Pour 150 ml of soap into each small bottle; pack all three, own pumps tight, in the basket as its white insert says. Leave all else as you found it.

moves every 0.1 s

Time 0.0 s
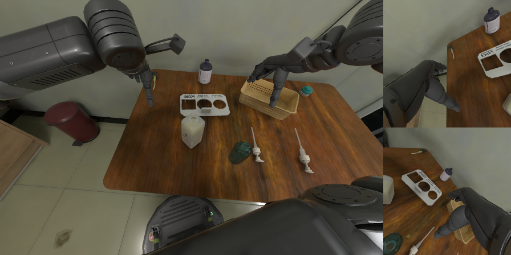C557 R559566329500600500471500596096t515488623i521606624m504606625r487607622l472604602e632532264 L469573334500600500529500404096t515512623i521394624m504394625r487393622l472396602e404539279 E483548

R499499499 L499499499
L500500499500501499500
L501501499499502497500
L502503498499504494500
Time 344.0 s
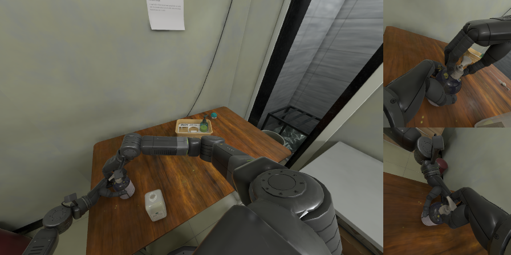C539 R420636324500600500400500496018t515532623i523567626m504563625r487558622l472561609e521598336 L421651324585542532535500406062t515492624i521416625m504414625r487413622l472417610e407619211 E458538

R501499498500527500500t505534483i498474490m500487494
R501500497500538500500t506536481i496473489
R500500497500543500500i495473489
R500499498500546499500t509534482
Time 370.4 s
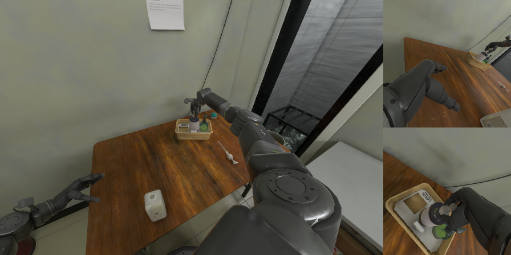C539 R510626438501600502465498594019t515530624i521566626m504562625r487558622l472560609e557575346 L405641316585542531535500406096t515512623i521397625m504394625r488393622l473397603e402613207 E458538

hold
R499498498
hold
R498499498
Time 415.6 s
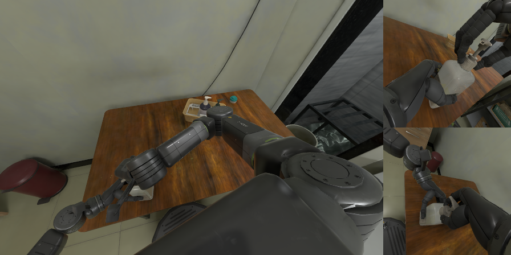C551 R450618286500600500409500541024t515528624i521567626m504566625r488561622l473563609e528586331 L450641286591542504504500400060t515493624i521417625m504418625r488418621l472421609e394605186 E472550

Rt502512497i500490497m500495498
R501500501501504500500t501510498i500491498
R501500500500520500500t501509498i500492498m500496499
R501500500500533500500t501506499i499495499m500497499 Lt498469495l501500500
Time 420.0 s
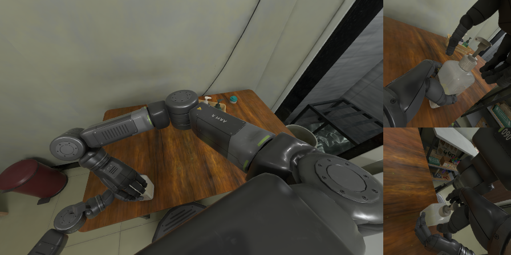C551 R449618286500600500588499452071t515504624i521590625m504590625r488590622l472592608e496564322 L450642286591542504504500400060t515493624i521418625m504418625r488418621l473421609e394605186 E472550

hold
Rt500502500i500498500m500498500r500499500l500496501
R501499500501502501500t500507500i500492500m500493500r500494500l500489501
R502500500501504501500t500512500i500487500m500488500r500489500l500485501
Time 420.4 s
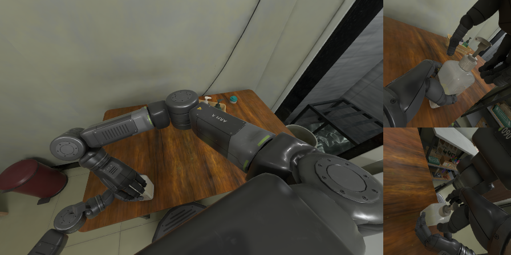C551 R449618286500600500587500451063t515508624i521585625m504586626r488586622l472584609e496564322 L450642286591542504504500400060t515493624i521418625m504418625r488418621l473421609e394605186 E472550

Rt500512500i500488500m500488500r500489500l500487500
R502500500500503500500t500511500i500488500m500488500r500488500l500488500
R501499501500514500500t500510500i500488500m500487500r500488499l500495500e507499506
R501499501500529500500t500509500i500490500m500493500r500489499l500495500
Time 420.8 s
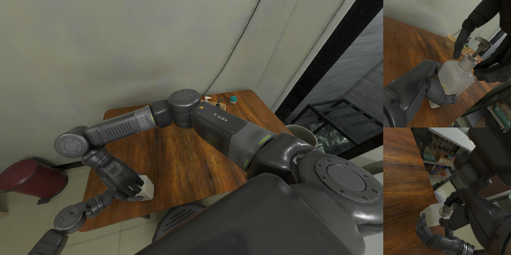C551 R449619286500600501579501439033t515522625i521570625m504570626r488571622l472571609e498564323 L450642286591542504504500400060t515493624i521418625m504418625r488418621l473421609e395605186 E472550

R502499502500543500500t500508500i500495500m500494500r500494500l500497500
R502500502500551500500t500504500i500501500r500497500e538509522
R502500502500555501500t500502499i500497499r500497500l500497500
R502500501500556501500t502518495i499488497m501494498r500495500l500495500e546505522
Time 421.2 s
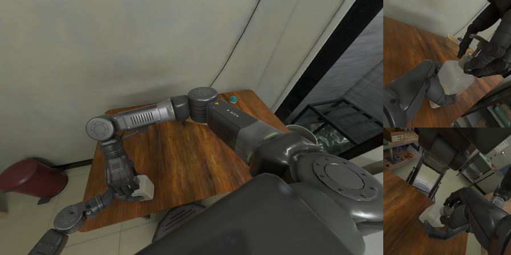C551 R450619287500600501521501402027t515526624i521568625m504568626r488565621l472567609e511567331 L450642286591542504504500400060t516493624i521417625m504418625r488418621l473421609e394606186 E472550

R502500500499557500500t504532488i499480494m501490496
R502500501499556500500t504535485i499479493m501489495
R502499501500553501500t504532487m500488495r500498500e540494513
R502499500500549501500t503527490i499482495m500488496r500498500l501498500 Lt500469495i499516498l501500500
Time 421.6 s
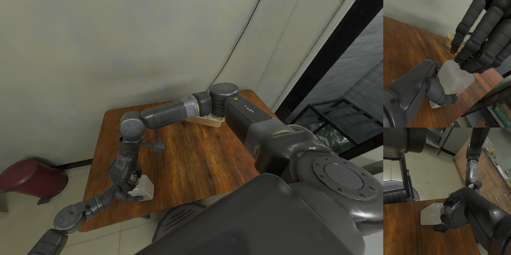C551 R450619286501600501449501414023t516530624i522567625m503568626r488561622l472563609e529568338 L450642286591542504504500400060t516493625i521417625m504417625r488418621l473421609e394605186 E472550

R502499500500547500500t502522492i499484495m501489496
R502500500500546500500t501517495i499487497m501492498e519501503
R502500500500545500500t501510497i499491498m501494498 Lm500509498l499501501
R502500500500546500500t501507498i499492498
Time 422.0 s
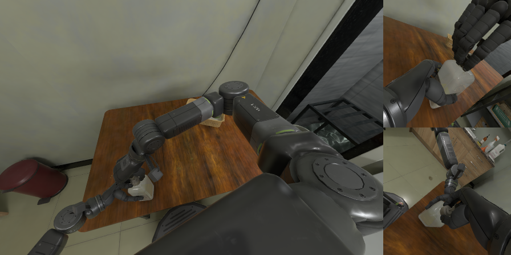C551 R451619286501600500408501461024t515528624i522567626m504568626r488560622l473562609e537567340 L450642286591542504504500400060t516492624i521417625m504417625r488418621l473421609e394605186 E472550

R501500500501548500500t501505499i499493499m500495499
R500500500501552500500t501504500i499494499
R500500500500554500500t501506498i499493498m500495498 Lt498470495i500517498l501500500
R500500500500554500500t501506498i499494498m500496498
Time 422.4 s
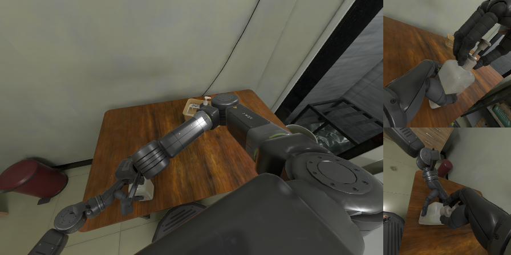C551 R450619286500600499405501530025t515526624i521566626m504567626r488560622l473562609e532577336 L450642286591542504504500400060t516492624i521417625m504417625r488418621l473421610e394606186 E472550

R501500500500553500500t501505499i499496499
R501500500501540500500t500502500i500498500m500499500
R501500500501521500500t500500501i500500501m500500501
Rt500499500i500501500m500501500r500501500l500501500
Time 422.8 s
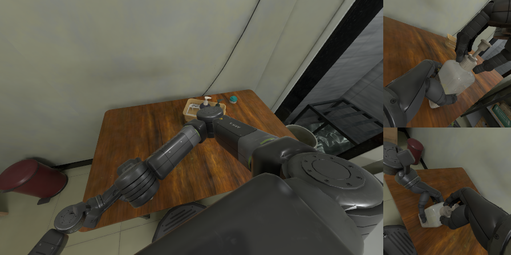C551 R450619286499600500428500569027t516525625i522568626m504568626r488560622l473562609e519585329 L450642286591542504504500400060t516492624i521417625m504417625r488418621l473420609e394606186 E472550

R502500501500500499500t500499500i500501500m500502500r500502500l500502500
Rt500498500i500502500m500503500r500503500l500503500
Rt500496500i500503500m500504500r500504500l500504500
Rt500492500i499509499m500508500r500513500l500512500
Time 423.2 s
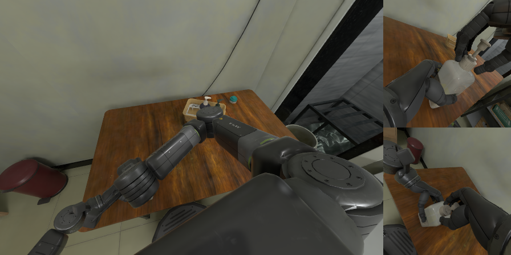C551 R451619286500600500427501569034t515523625i522572626m503571626r488564622l473566609e519585329 L450642286591542504504500400060t515493624i521417625m504417625r488418621l473421609e394605186 E472550

Rt500488500i499514498m500512499r500517500l500514500
Rt500485500i499518498m500515499r500521500l499522500 Lt498469496l501500500
Rt500486500i500513500m500513500r500517500l500518499
Rm501508500
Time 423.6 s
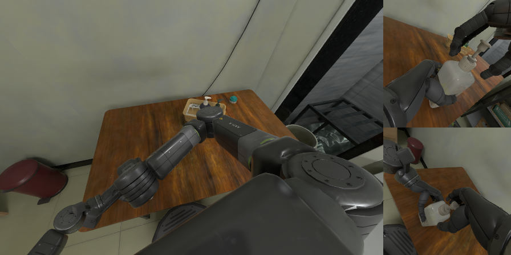C551 R451619286500600500427501569068t515506625i521590625m503588626r488588622l472590609e519585329 L450642286591542504504500400060t514493624i521418625m504418625r488418621l474420609e394605186 E472550

Ri500501501
Ri500499500 Lt501469496
hold
R501499501500490500500
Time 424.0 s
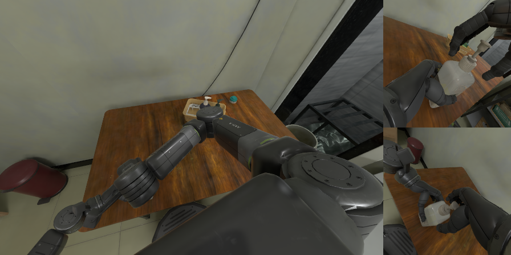C551 R451619286500600499427501568071t515503625i521590625m504590626r488590622l473592608e519585329 L450642286591542504504500400060t514493624i521418625m504418625r488418621l474420609e394605186 E472550

R501499501500475500500e521485515
R501500502500460500500
R501500502500451500500
R501500502499446500500
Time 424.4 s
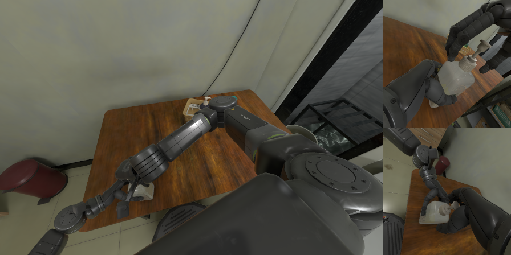C551 R451620286501600501402501518071t515503625i521590625m504590626r488590622l473592608e530578335 L450642286591542504504500400060t514493624i521418625m504418625r488418621l474420609e394606186 E472550

R501499502499445500500e526465517
R500498501499448501500e513460514
R499498501499453501500
R499498501499457501500 Lt502469495m500508499r500504500l499499500
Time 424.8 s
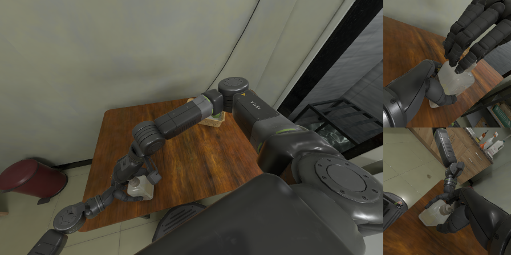C551 R450619286501600501413502451071t515503625i521590625m504590626r488590622l473592608e536564340 L450642286591542504504500400060t514493624i521418625m504418625r488418621l474420609e394605186 E472550

R499499501499457500500
R500499501499457500500
R499499501499453500500
R500499500499449500500
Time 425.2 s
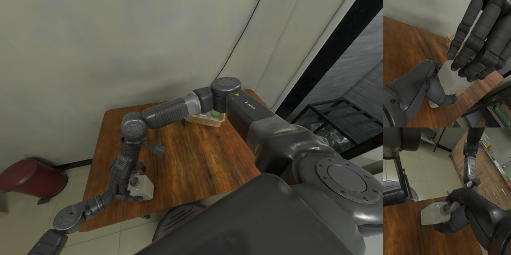C551 R450619287501600501458501409071t515503625i521590625m504590626r488590622l473592608e530563339 L450642286591542504504500400060t514493624i521417625m504417625r488418621l473419609e394605186 E472550

R500499499499446500500
R500499499500446501500
R500499499500445501500e454498480
R500499499500445500500
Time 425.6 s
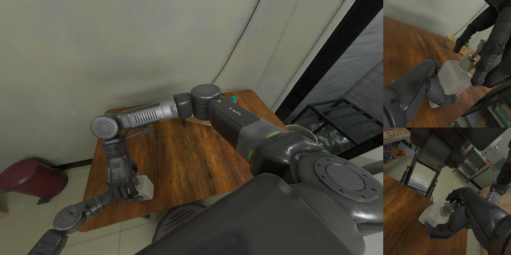C551 R450619286500600500531500405071t515503625i521590625m504590626r488590622l473592608e513566333 L450642286591542504504500400060t514493624i521417625m504417625r488418621l473419609e394605186 E472550

R500499500500448500500
R500500500500453500500e463491478
R501499500501464500500
R501499500501478500500
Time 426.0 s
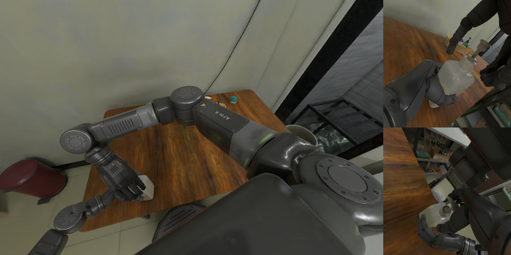C551 R450619286500600500579500438071t515503625i521590625m504590626r488590622l473592608e499563325 L450642286591542504504500400060t514493624i521417625m504417625r488418621l473419609e395605186 E472550

R501500500501490500500
R501500501
hold
Lt503469496i499516499
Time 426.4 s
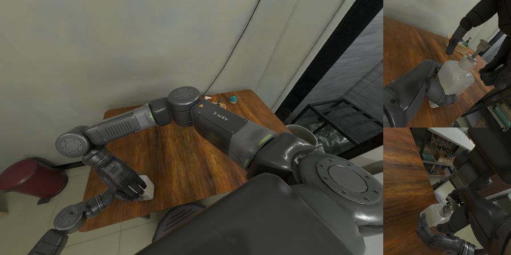C551 R450619286500600501582500443071t515503625i521590625m504590626r488590622l473592608e497563324 L450642286591542504504500400060t514493624i521417625m504417625r488418621l473419609e394605186 E472550

hold
hold
R501499500499497500500t500505500i500494500m500494500r500495500l500495501
R501499500499495500500t500510500i500488500m500489500r500489500l500489501 Lt501470496i499518498r500505500
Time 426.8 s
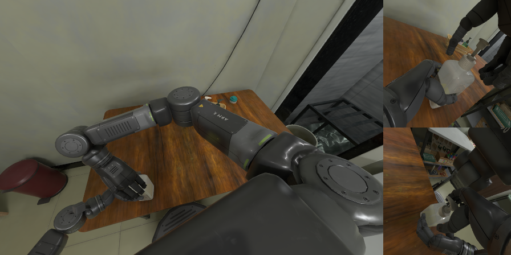C551 R450619286500600500583500445066t515506625i521586625m504587626r488587622l473588609e497563324 L450642286591542504504500400060t516492625i521417626m504417625r488418621l473419609e394605186 E472550

Rt500511500i500488500m500488500r500489500l500488500
R501500500500502501500t500511500i500488500m500488500r500488500l500490500
R501500500500516501500t500510500i500488500m500487500r500488500l500490500
R502500501500531500500t500510500i500489500m500489500r500488500l500490500 Lt500470496i500517498
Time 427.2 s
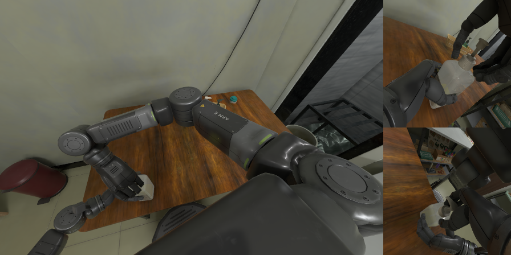C551 R449619286499600500576501435036t515519625i521570625m504571626r488572622l473573610e498563325 L450642286591542504504500400060t516493625i520417626m504417625r488418622l473419609e395605186 E472550

R502499502500545500500t500510500i500495500m500494500r500494500l500496500e530506520
R502499502500552500500t500504499i500497499m500498499r500496500l500496500
R502499502500554500500t502523493i500487496m500493497r500494500l500493500e544504523 Lt499469496
R502500501499554500500t505540481i499475491m500487495
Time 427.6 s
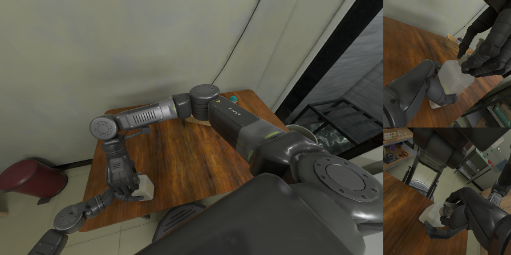C551 R450619286500600501516501401024t515527624i522567625m504566625r488564622l472566609e513566333 L450642286591542504504500400060t516493625i520417626m504417625r488418622l473419609e394605186 E472550

R502499500500555501500t507546475i499471488m500485494e546499519
R502499500500555501500t506542477i498472488l500499500
R502498500500551501500t506540480i500470488m501484494r500497500l500498500
R502499500500546500500t503535484i502474491m502486495e528486509
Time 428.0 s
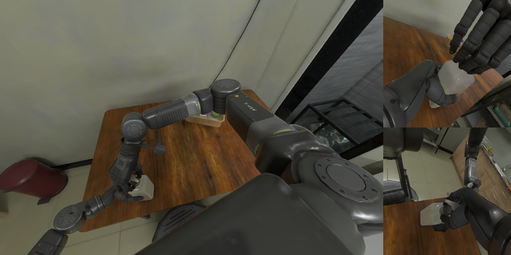C551 R450619286500600500445500416022t516529623i523567625m504566625r488560622l472562609e530565339 L450642286591542504504500400060t515493625i521417626m504417625r488418622l473419609e394605186 E472550

R502499500500544500500t502527489i497479493m501488496
R502499500500542500500t501520493i497483495m501491497e516497503
R502500500501541500500t501512497i498487497m500493498
R502500500501543500500t500505499i499491498m500495498
